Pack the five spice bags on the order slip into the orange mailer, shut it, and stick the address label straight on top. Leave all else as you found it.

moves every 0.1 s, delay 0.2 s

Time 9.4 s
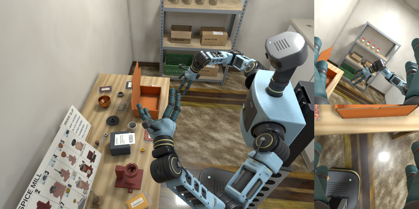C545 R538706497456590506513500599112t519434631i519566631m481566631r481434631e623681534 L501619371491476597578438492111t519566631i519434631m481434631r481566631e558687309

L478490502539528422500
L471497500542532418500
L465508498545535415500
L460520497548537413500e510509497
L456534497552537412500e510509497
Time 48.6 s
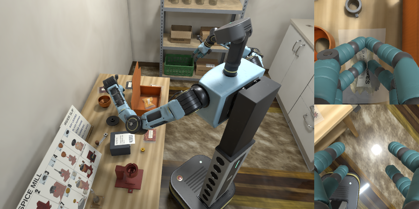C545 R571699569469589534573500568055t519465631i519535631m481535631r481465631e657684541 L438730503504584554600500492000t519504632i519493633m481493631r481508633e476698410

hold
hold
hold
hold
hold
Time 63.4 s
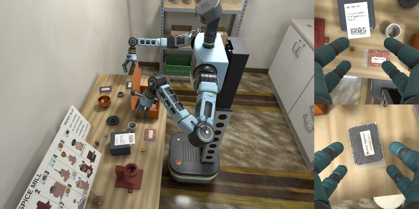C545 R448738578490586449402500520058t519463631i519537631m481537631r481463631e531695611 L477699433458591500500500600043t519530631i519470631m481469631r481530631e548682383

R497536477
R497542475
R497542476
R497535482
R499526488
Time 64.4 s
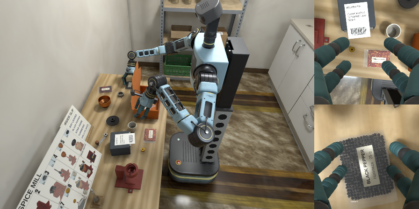C545 R446760567490586449402500520058t519463631i519537631m481537631r481463631e528702601 L477699433458591500500500600043t519530631i519470631m481469631r481530631e548682383

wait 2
Rt500505500i500495500m500495500r500505500
hold
Rt500505500i500495500m500495500
Rt500505500i500495500m500495500r500505500
Rt500505500i500495500m500495500r500505500
Rt500505500i500495500m500495500r500505500
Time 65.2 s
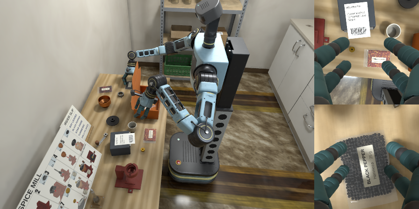C545 R446760567490586449402500520049t519468631i519533631m481533631r481466631e528702601 L477699433458591500500500600043t519530631i519470631m481469631r481530631e548682383

Rt500506500i500495500m500495500r500506500
Rt500506500i500495500m500495500r500506500
Rt500506500i500495500m500495500r500506500
Rt500506500i500495500m500495500r500506500
Rt500506500i500495500m500495500r500506499
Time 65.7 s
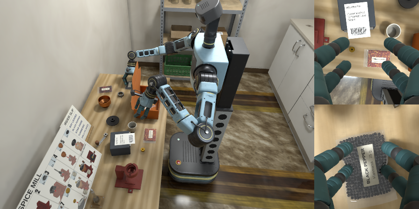C545 R446760567490586449402500520034t519476631i519526631m481528631r481472632e528702601 L477699433458591500500500600043t519530631i519470631m481469631r481530631e548682383

Rt500506500i500495500m500495500r500507499
Rt500506500i500495500m500494500r500507499
Rt500506500i500495500m500494500
Rt500506500i500495500m500494500r500506500
Rt500506500i500495500m500493499r500506500
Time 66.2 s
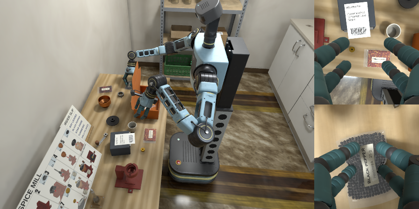C545 R446759567490586449402500521018t519485631i519519631m481524632r481478631e528702601 L477699433458591500500500600043t519530631i519470631m481469631r481530631e548682383

Rt500506500i500495500m500493499r500506500
Rt500506499i500495500m500493499r500507499
Rt500506499i500495500m500493499r500507499
Rt500506500i500495500m500493499r500507499
Ri500495500m500493499r500507499
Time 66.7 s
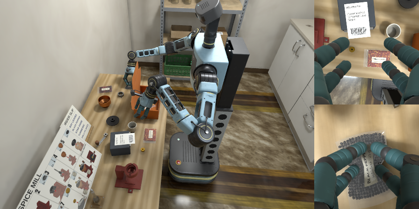C545 R446759567490586449402500520002t519494631i519512631m481519632r481482632e528702601 L477699433458591500500500600043t519530631i519470631m481469631r481530631e548682383

Rt500504500i500495500r500507499
R501499500i500494499m500494499r500507499
Ri500493499m500494499r500507499
Ri500492499m500494499r500507499
R501499500m500494499r500507499
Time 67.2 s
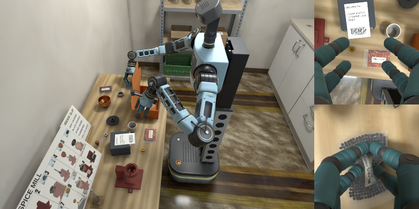C545 R446759567490586449402500520000t519497632i519510632m481515632r481487632e528702601 L477699433458591500500500600043t519530631i519470631m481469631r481530631e548682383

Ri500491498m500493499r500507499
Rm500498499r500508499
Rr500508499
Rm500499499r500509498
Rt500505497i500491496m500494498r500506497
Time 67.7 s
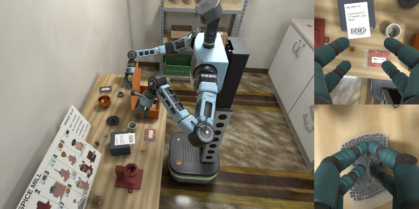C545 R446759567490586449402500521000t519496633i519508634m481513632r481491633e528702601 L477699433458591500500500600043t519530631i519470631m481469631r481530631e548682383

Rt500509496i500486494m500489496r500510495
Rt500512494i500482491m500484494r500514493
Ri500481490m500484493r500514492
R501496500t500512494
R501490501
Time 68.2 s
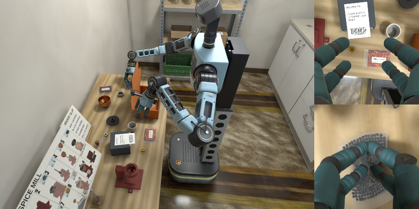C545 R446759567490586449402500521000t519497632i519507633m481512631r481494632e528702601 L477699433458591500500500600043t519530631i519470631m481469631r481530631e548682383

R501480502r500514493
R501468503
R502458507e500486514
R504450512m500486494
R505448515
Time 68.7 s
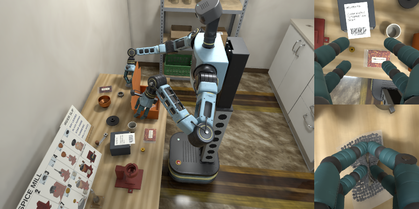C545 R446752567489586449402500521000t519497632i519507633m481511631r481494632e528701603 L477699433458591500500500600043t519530631i519470631m481469631r481530631e548682383

R505450516
R504459514
R503468511
R503480507
hold
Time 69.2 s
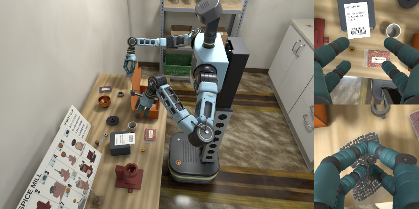C545 R447733573489586450402500521000t519497632i519507633m481511631r481494632e529694609 L477699433458591500500500600043t519530631i519470631m481469631r481530631e548682383

R502495501
hold
R501499500
hold
hold
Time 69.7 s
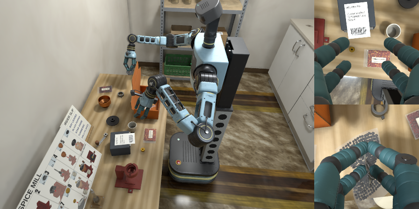C545 R448730574490586449402500521000t519497632i519507633m481511631r481494632e529693611 L477699433458591500500500600043t519530631i519470631m481469631r481530631e548682383

hold
R501498503500504500500
R502496505500509500500
R503494509500516500500
R503492511500520500500
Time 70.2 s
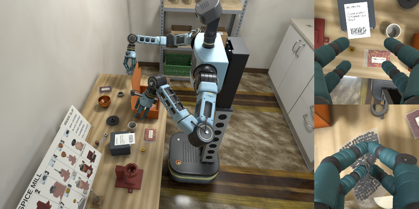C545 R447729574489586450403500522000t519497632i519507633m481511631r481494631e529693611 L477699433458591500500500600043t519530631i519470631m481469631r481530631e548682383

R503491512500523500500
R503491513500525500500
R503491513500525500500
R503491512500525500500
R503491512500525501500
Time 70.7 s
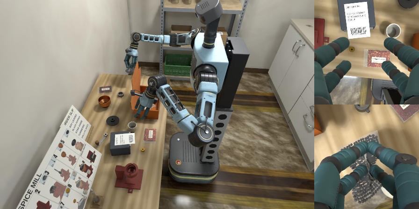C545 R448726579475586455413500550000t519497632i519507633m481511631r481494631e535693616 L477699433458591500500500600043t519530631i519470631m481469631r481530631e548682383

R503491512500525501500
R503492512500525500500
R503491511500525500500
R503492512500526500500e510494508
R503491511500526500500
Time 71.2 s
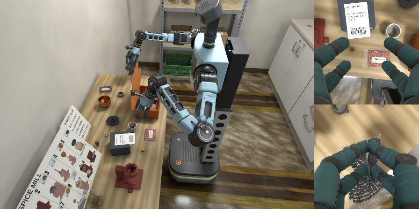C545 R448723584460586467436500577000t519497632i519507633m481512631r481495631e542692620 L477699433458591500500500600043t519530631i519470631m481469631r481530631e548682383

R503492512500525500500
R503491511500525500500
R502491512500525500500
R502491512500525501500
R502491512500525501500
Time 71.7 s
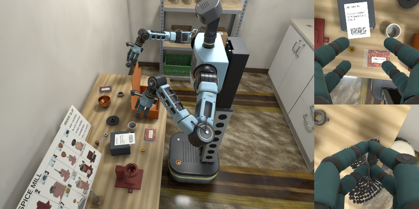C545 R449720589452586483467500595000t519497632i519507633m481512631r481495631e546690623 L477699433458591500500500600043t519530631i519470631m481469631r481530631e548682383

R502491512500525500500
R502492510500521500500
R502493508500517500500
hold
hold
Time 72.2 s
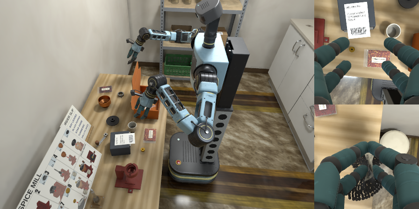C545 R449717594448586500500500600000t519497632i519507633m481512631r481494631e546690623 L477699433458591500500500600043t519530631i519470631m481469631r481530631e548682383

hold
hold
hold
hold
hold
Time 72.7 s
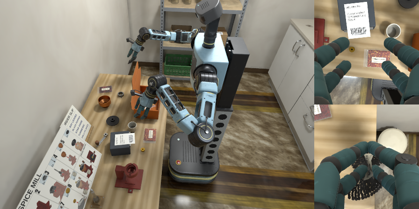C545 R449716595448586503507500600000t519497632i519507633m481511631r481494631e545690623 L477699433458591500500500600043t519530631i519470631m481469631r481530631e548682383

hold
hold
B499500500
B498500500
B498500500
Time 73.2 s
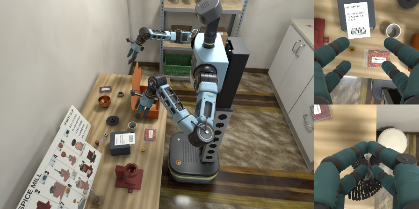C545 R449716595449586503507500600000t519497632i519507633m481511631r481494631e545690623 L477699433458591500500500600043t519530631i519470631m481469631r481530631e548682383

B498500500
B497501500
B496501500
B496500499
B496500499
